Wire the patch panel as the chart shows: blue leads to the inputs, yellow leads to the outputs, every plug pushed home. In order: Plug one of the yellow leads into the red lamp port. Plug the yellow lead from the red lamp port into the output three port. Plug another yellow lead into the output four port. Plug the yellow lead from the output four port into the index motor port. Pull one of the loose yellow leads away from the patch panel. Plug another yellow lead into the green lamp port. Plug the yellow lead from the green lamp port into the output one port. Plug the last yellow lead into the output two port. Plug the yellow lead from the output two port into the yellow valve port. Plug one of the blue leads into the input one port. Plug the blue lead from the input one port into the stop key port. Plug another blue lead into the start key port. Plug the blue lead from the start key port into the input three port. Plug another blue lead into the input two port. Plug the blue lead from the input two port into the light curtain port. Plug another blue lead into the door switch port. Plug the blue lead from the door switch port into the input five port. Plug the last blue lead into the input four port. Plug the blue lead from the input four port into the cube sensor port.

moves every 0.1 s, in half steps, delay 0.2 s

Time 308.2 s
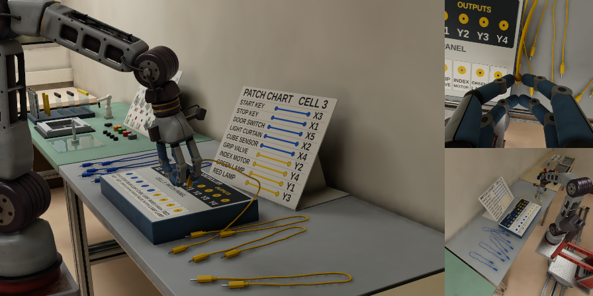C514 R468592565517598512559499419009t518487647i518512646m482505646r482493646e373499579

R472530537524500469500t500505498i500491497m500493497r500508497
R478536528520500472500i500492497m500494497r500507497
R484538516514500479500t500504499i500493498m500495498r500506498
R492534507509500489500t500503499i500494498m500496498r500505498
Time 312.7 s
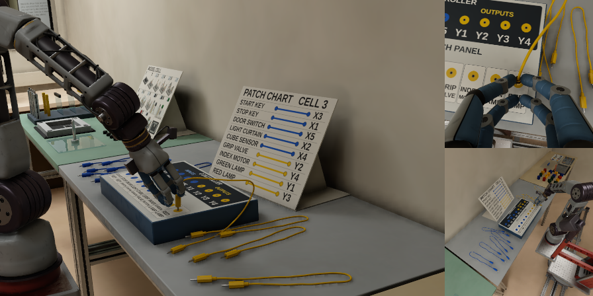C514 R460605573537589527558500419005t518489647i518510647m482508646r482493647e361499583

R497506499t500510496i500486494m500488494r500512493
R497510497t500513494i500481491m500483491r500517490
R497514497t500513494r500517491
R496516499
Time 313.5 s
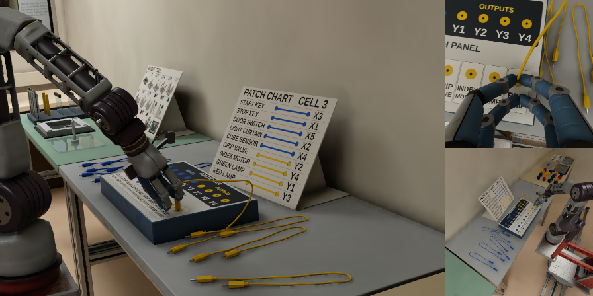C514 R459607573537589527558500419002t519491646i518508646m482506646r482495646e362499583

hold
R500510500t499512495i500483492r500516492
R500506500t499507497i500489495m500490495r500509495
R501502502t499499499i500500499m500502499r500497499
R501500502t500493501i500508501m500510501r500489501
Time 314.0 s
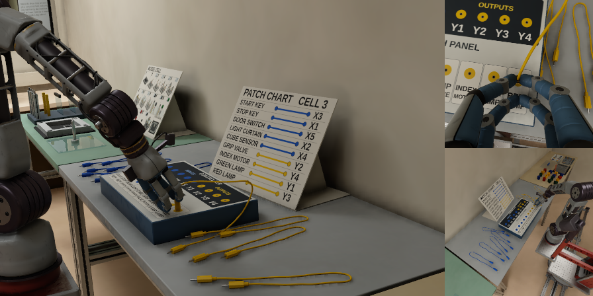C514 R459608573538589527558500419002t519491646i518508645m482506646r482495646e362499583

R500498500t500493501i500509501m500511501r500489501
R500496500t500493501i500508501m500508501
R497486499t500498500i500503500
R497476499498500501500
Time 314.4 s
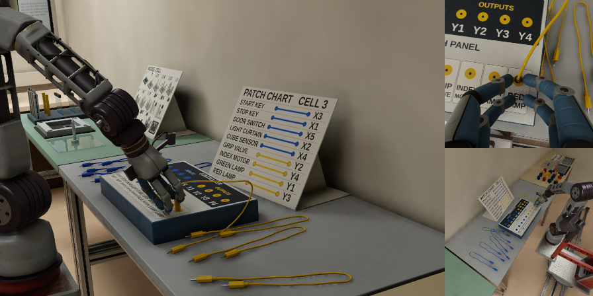C514 R459608573537589527558500419016t519484646i518516646m482515646r482485646e362499583

R497466499494500508500
R497458499489502518500
R497450497483502526500
R496442495481502532500
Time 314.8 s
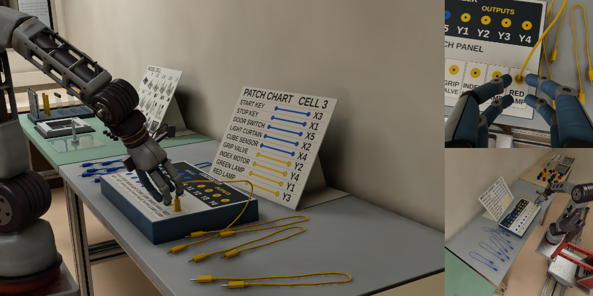C514 R458602573533591524558501419019t519483646i518517646m482517646r482483647e359499583

R499440490478504535500
R502442480478504535500
R507450470478504535500
R508462461478504537500
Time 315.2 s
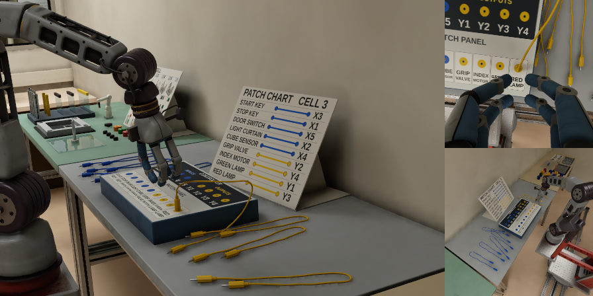C514 R457591571512599510556501417019t519483646i518517646m482517646r482483647e360499582

R513478456478504537500
R515492451478502537500
R518506452478502535500
R519518456478504535500
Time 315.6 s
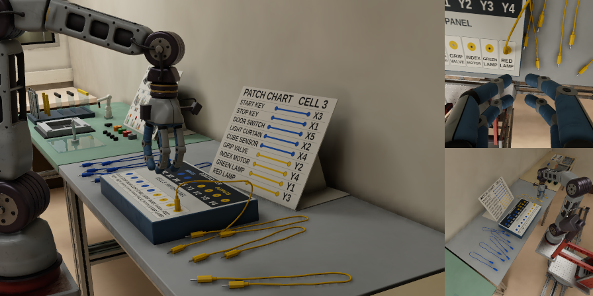C514 R458584562488599495553502415019t519483646i518517646m482517646r482483647e373499580

R517528461478504535500
R517538467478502535500
R513544477478502535500
R513550483478502535500
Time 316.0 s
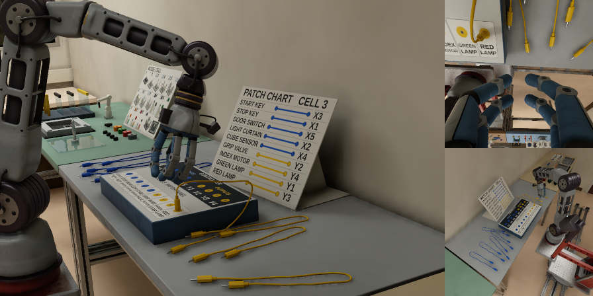C514 R461587553463591480551502414019t519483646i518517646m482517646r482483647e392502577

R511552488478504535500
R511554494478504535500
R508556499478502535500
R507556502480502534500
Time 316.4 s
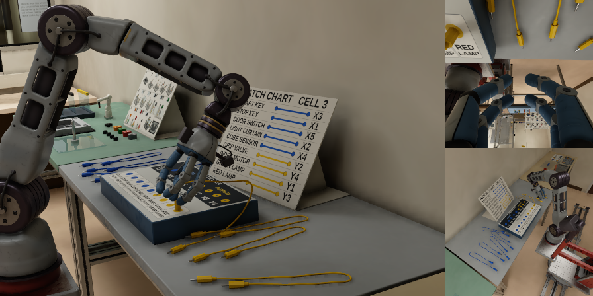C514 R463598549440572467548500412019t519483646i518517646m482517646r482483647e417511576

R504552501485502526500
R503544501490502516500
R501524502
hold
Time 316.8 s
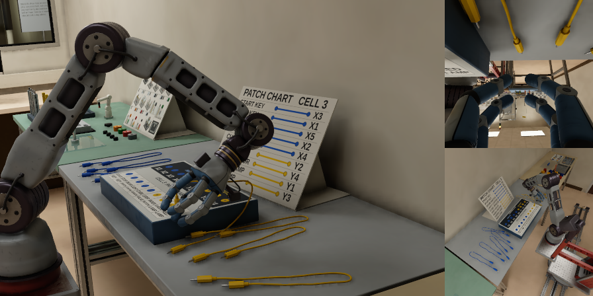C514 R464608549428557461547499412019t519483646i518517646m482517646r482483647e429519577

R500500500
hold
hold
R501508497500496500500
R501516497500492500500
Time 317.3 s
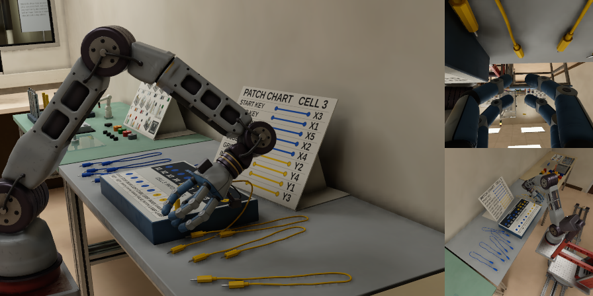C514 R464610549427555460547499412019t519483646i518517646m482517646r482483647e432522577

R501526497500490500500
R499530498500488500500
R499534498500488500500
R500534500500490500500
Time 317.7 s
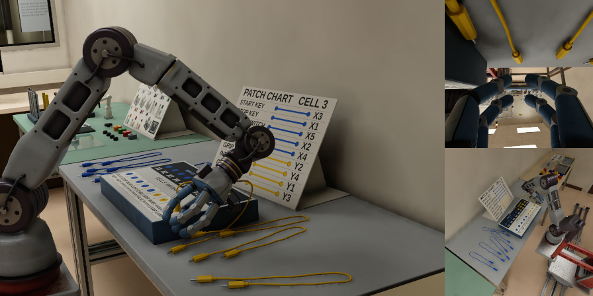C514 R464614549429555456552499414019t519483646i518517646m482517646r482483647e433522578

R502532499
R500524500
R500518500
R500512500
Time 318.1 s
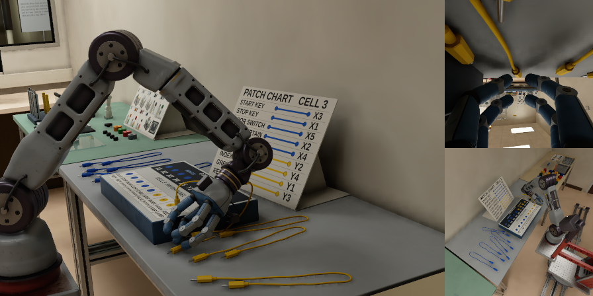C514 R465620548431555452556499417018t519483646i518517646m482517646r482483647e436524579

hold
hold
Rt500501500i500499500m500499500r500502500
Rt500504500i500496500m500495500r500505500
hold
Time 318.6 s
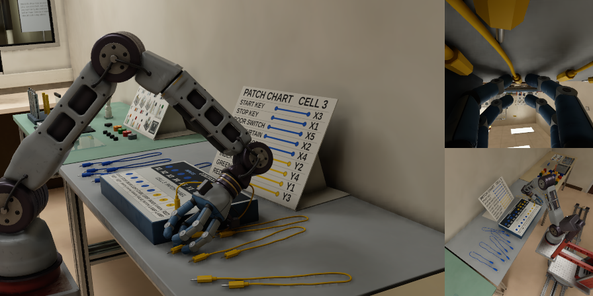C514 R464622548431555452556499417018t518483646i518517646m482517646r482483647e437525579

Rt500504500i500496500m500495500r500505500
Rt500504500i500496500m500495500r500505500
Rt500499500i500501500m500495500r500505500
Rt500499500i500501500m500495500r500505500
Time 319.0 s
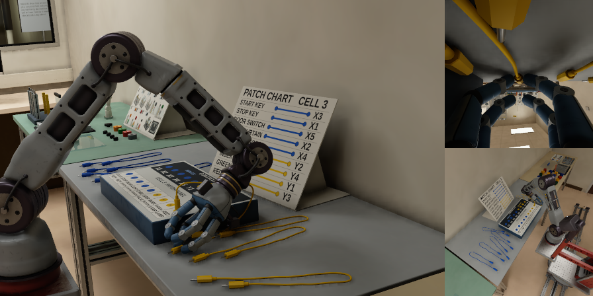C514 R464622548431555452556499417012t518487646i518514646m482512647r482488647e437525579

Rm500495500r500505500
Rt500504499i500495498m500497498r500504498
Rt500507498i500491497m500494496r500507496
Rt500505499i500494499m500496498r500504498
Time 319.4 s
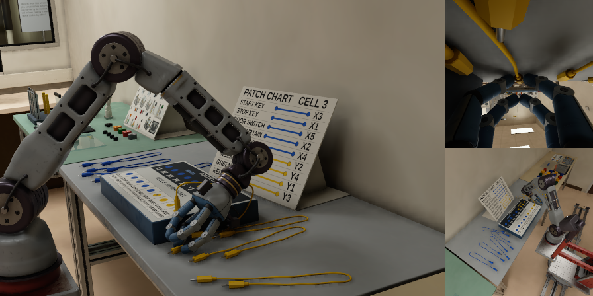C514 R464622548431555452556499417012t518486647i518514647m482507647r482493647e437525579

Ri500495499
hold
hold
R500488500501500497500r500503498
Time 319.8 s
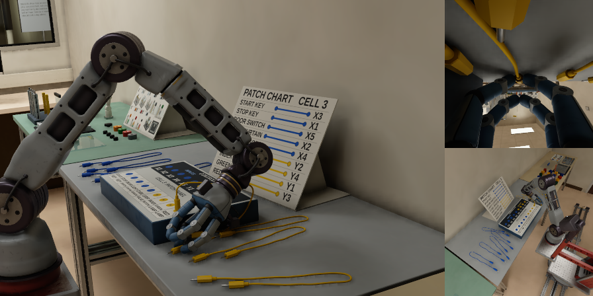C514 R464622548431555452556499417009t518488647i518513647m482507646r482494646e437525579

R498472501504500494500
R497454499509500489500
R497442497513500481500
R494428496517500475500
R492418494520502470500
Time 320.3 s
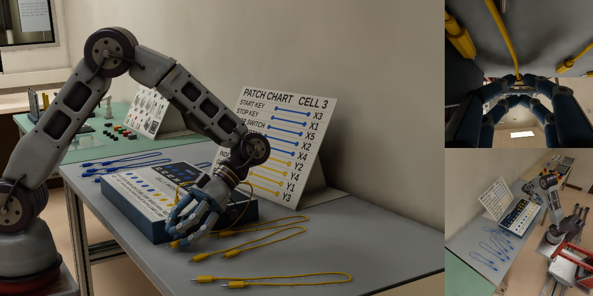C514 R464616548435561455556499417009t518488647i518513647m482506646r482493646e428519578

R492414494524502469500
R492412496524502469500
R497416505523500467500
R502420514521502468500
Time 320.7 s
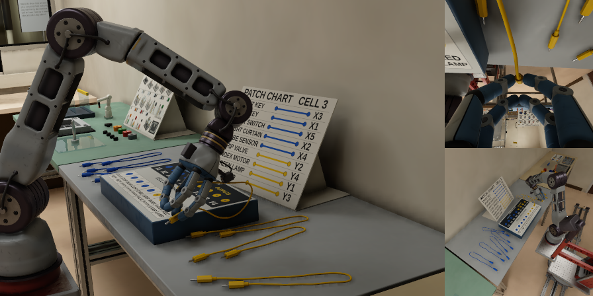C514 R463602548447577464556499417009t518488647i518513647m482506646r482493646e413510577

R511432532522502470500
R518446549524502469500i500494497
R525464563523500467500
R527478571523502467500
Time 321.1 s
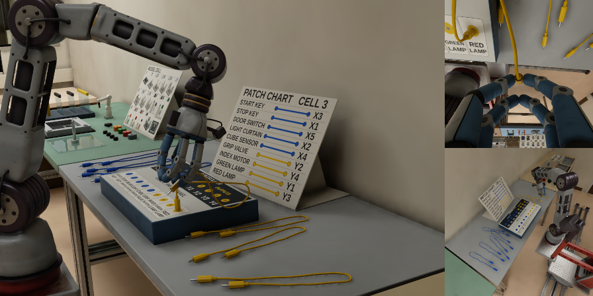C514 R464586551466592478555500416009t518488647i518513647m482506646r482493646e395503577

R529492575524502469500t500505498i500493498m500495498r500505498
R529498577524502469500i500492497m500494497r500506497
R530502579523500467500t500506497i500491497m500493497r500507497
R529504577523500467500t500507497i500490496m500493496r500508496
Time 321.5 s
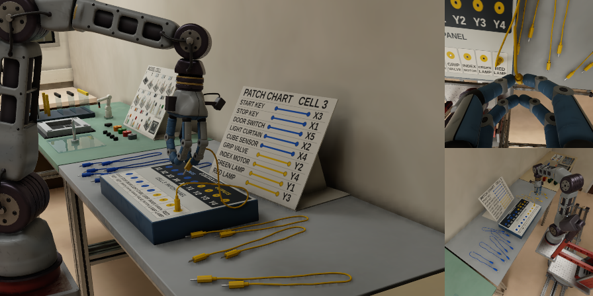C514 R470580566488599494555501416009t518488647i518513646m482506646r482493646e386501579

R529504577525502467500i500489496m500492496r500509496
R531510576525502467500
R531524574525500467500
R527544569523500467500
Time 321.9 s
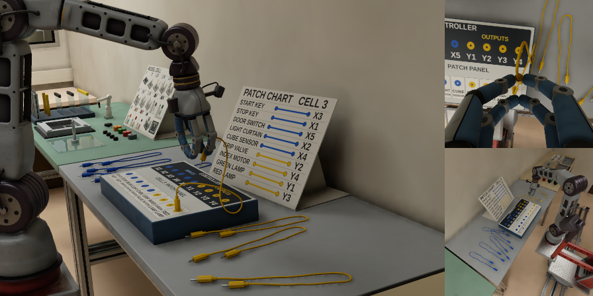C514 R477581582511599510555503416008t518489646i518513646m482505645r482494645e378500580

R519566553523500467500
R512580536524500469500
R506578517518502477500
R501566504510502486500
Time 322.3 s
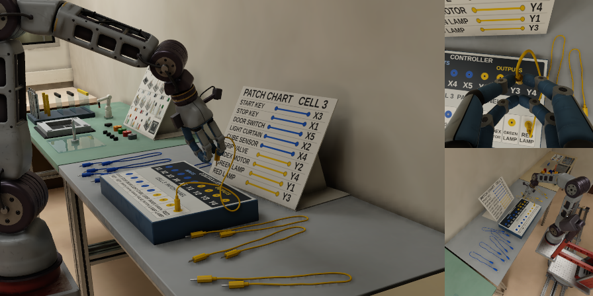C514 R483589597533591526555504417008t518489646i518513646m482505645r482494645e374499581

R498548501
R497532499501500497500t500506498i500491497m500493497r500507497
Rt500504499i500494499m500497499r500504499
R499506498t500503499i500495499m500498499r500503499
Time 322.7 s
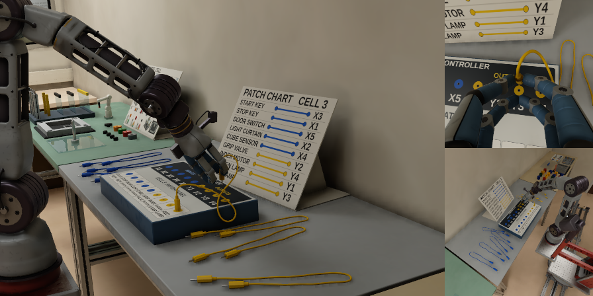C514 R485602599543584533555505417008t518489646i518513646m482505645r482494645e377500580

hold
Ri500494498
hold
hold
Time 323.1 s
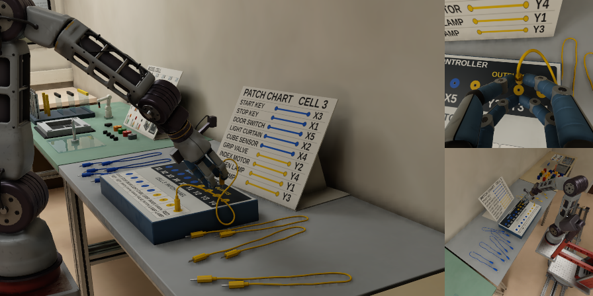C514 R484604599544584533555505417009t518488647i518513647m482506646r482493646e378500580

R491502499501500497500
R484506495503500495500
R480506492504500492500
R483508493504500494500
R488508496
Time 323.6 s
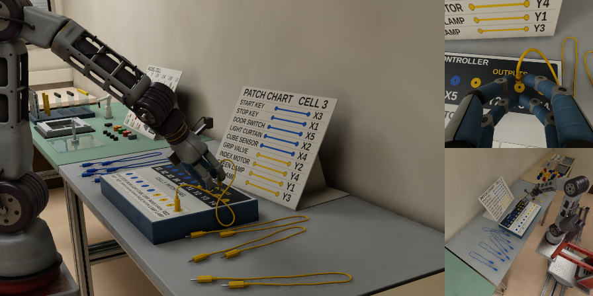C514 R482604598545582534555504417009t518488647i518513647m482506646r482493646e377499580

R496512499
R500514500
R500514500
R500512500
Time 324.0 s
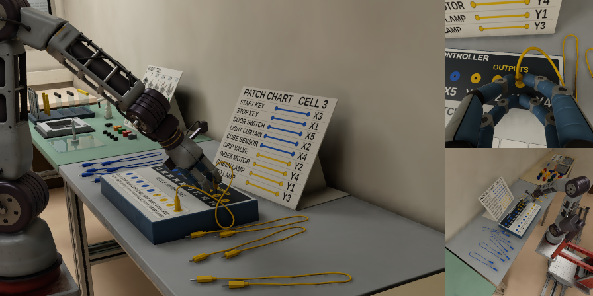C514 R481607598547581536555505417009t518488647i518513647m482506646r482493646e376499580

R500510500
R500508500
R500508500t500504498i500494497m500496498r500504498
Rt500505498i500493497m500495498r500506498
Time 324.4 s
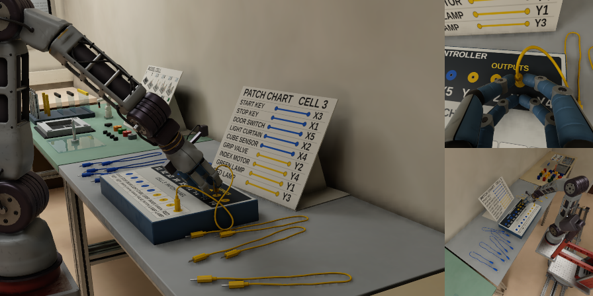C514 R481608598547581536555505417009t518488647i518513647m482506646r482493646e377500580

Rt500506498i500492497m500494498
Ri500491497m500493498r500508497
Rt500507497i500490496m500492497
Rt500506497i500492497m500494497r500507497
R501500502495500504500t500502499i500497499m500498499r500502499
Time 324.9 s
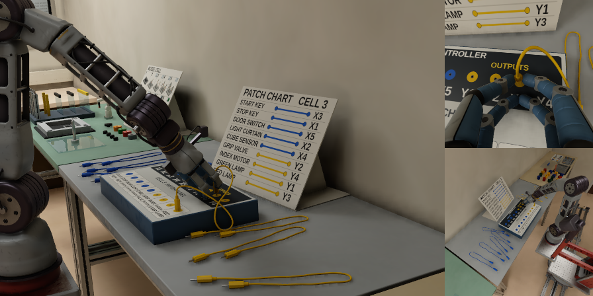C514 R481609597547581536555505417009t518488647i518513646m482506646r482494646e377500580

R503496503490502508500t500499500i500501500m500501500r500499500
R503492503489502510500
R503490501489504510500t500499500i500501500m500501500r500499500
R503482501490504509500t500499500i500501500m500501500r500499500
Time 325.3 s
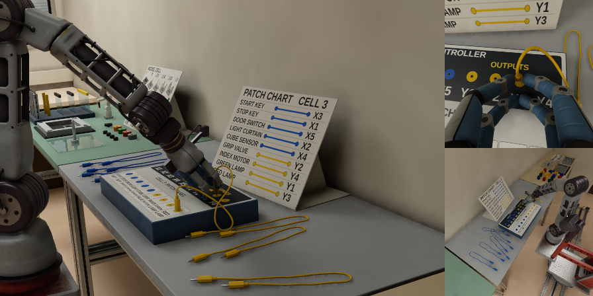C514 R481608598545584532554503416011t518487647i518514647m482507646r482493646e377500580

R503478501490502509500t500497500i500502500m500502500r500498500
R502484499494502506500t500498500m500503500r500497500
Rt500499500i500501500m500505500r500495500
Rt500501500i500499500m500505501r500495501
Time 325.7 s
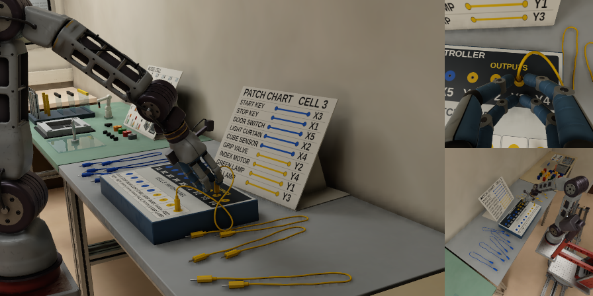C514 R481606598540588525553501415014t518486647i518515647m482508646r482492646e376499581

hold
Rt500502500i500498500m500499501r500501501
R503500501t500505500i500495500m500495500r500505500
R505500503t500505500i500495500r500506500
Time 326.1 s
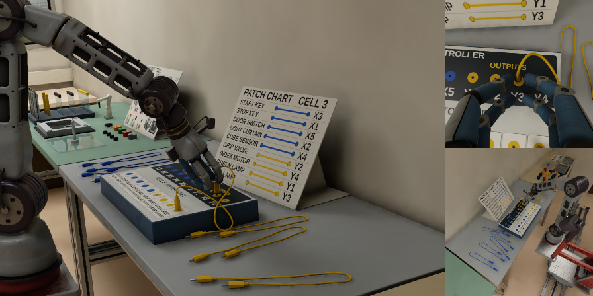C514 R481605598539589524552500415014t518485647i518515647m482513646r482487647e376499581

Rt500505500i500495500m500494500r500506500
R503502501t500505500i500495500m500495500r500506500
R500502500t500502499i500498499m500499499r500502499
Rt500505497i500491496m500493496r500508496
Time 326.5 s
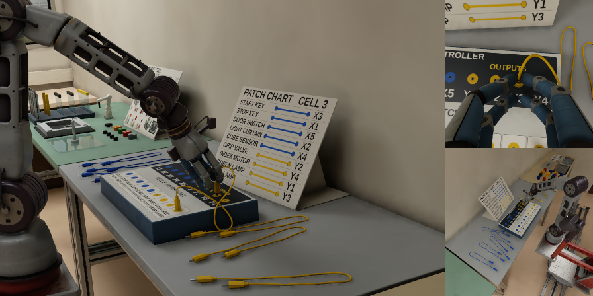C514 R482605598539589524552500415005t518490647i518511647m482508647r482492647e377500581

R497504499t500512494i500482492m500484492r500516492
R500506500t500515493i500479490m500481491r500519490
R497510499t500514494
R497514499i500480491
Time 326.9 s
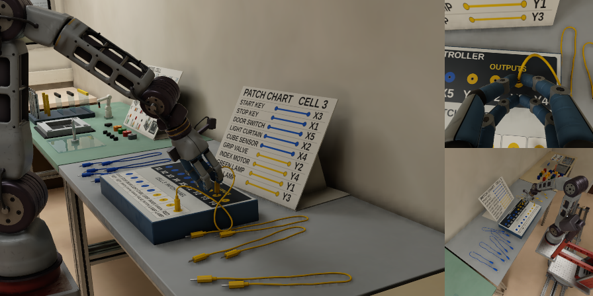C514 R482605598539589524552500415002t518492646i518509646m482506646r482495646e377500581

R497518499
R500522500
R500524500
R500526500
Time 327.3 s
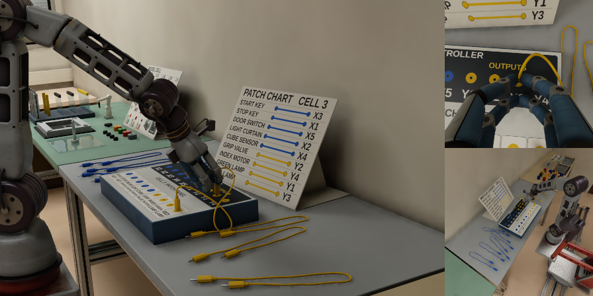C514 R481606598540589524552500415001t519492646i518509646m482506646r482495646e377500581

R501524502
hold
hold
R500514500t500511495i500483493m500485493r500516492
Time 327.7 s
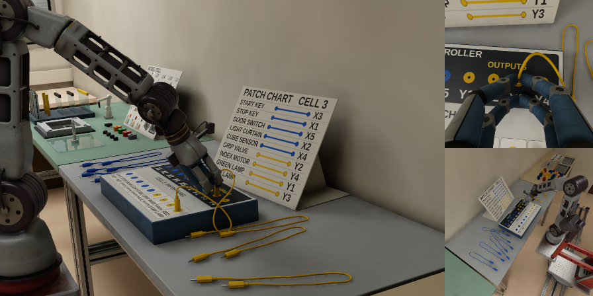C514 R481608598540588525552500415001t519492646i518509646m482506646r482495646e378500581

R500508500t500503498i500493497m500495497r500505497
R500506500t500494500i500504500m500507500r500493500
R501502502t499492500i500508500m500511500r500489500
R501500502t499492501i500509501m500510501r500490501
R501496502
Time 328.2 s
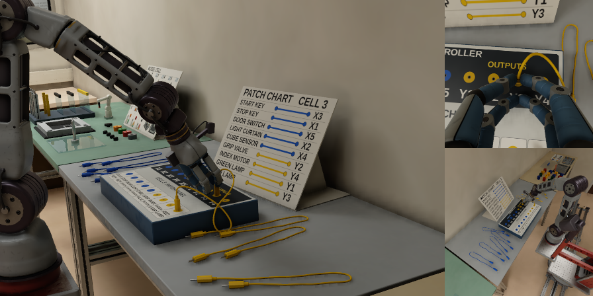C514 R481608597540588524552500415006t519489646i518510646m482509645r482492646e378500581

R500488500t500498500i500502500
R500476500498500501500t501500500
R502458499497500503500t500501500
R501440502496500506500
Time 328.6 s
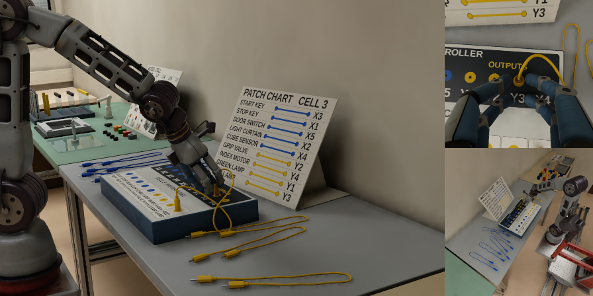C514 R481607598539589524552500415019t518482647i518518647m482516646r482484647e378500581

R493422504494502513500
R480410511492504520500
R462414519488506523500
R444428527487504523500
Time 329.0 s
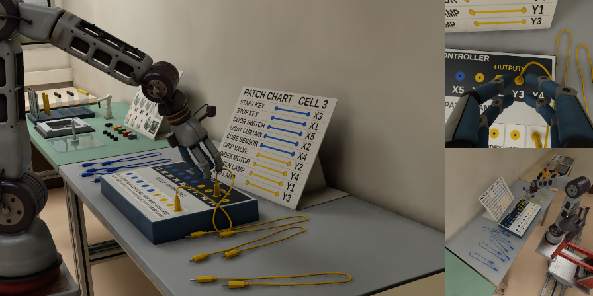C514 R480593598533592520551500414018t518483647i518517646m482517646r482484647e371499581

R428442536487504523500
R420456539487504525500
R415466543487504525500
R415472543487504525500
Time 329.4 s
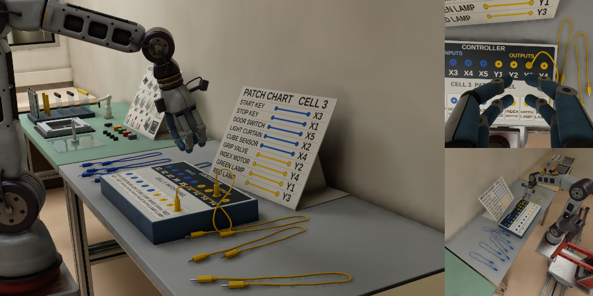C514 R469580603521597512549500413018t518483647i518517646m482517646r482484647e365499580

R411474544487504525500
R415476543487504525500
R430480536490504522500
R449488525493504517500
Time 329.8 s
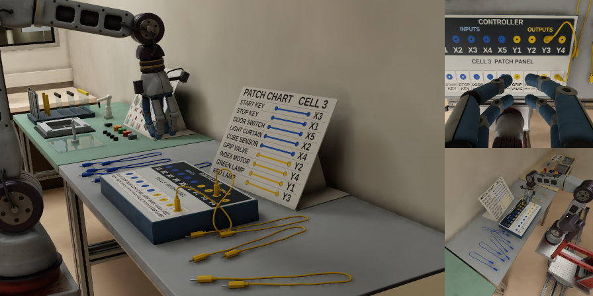C514 R451573611504600502546499411018t518483647i518517646m482517646r482484647e360499578

R471494514
R489498506499500504500
hold
hold
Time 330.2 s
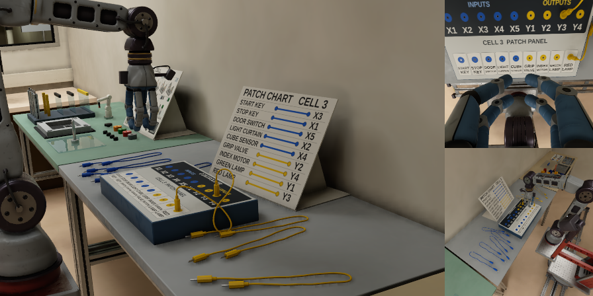C514 R439570616493600496544499410018t518483647i518517646m482517646r482484647e359499577

hold
hold
B500495500
B500486500
B500475500
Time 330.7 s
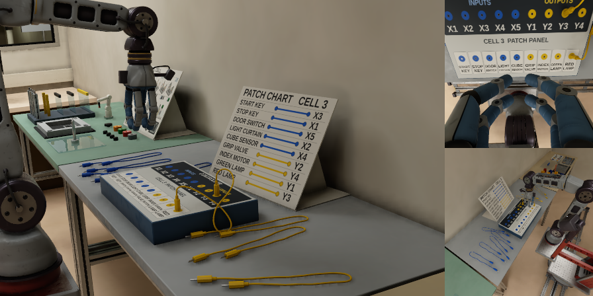C514 R439570616493600496544500410018t518483647i518517646m482517646r482484647e359499577

B500465500
B500456500
B500448500
B500442500
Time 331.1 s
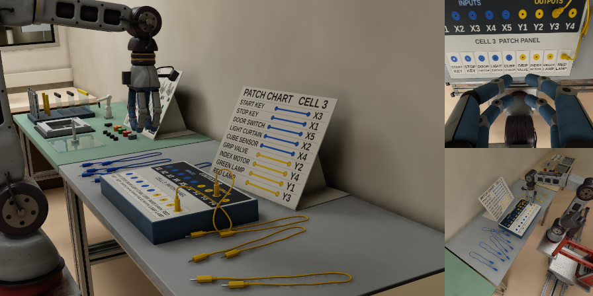C514 R443570608493600496544500410018t518483647i518517646m482517646r482484647e363499569

B499436500
B499432500
R500500500 B500429499
B500428499
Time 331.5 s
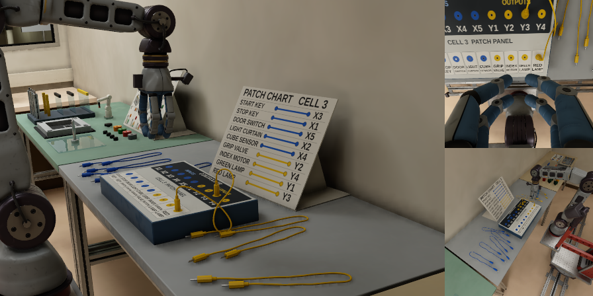C514 R453570587493600496544500410018t518483647i518517646m482517646r482484647e373499548

B500429500
B500431500
B500434500
B500439500
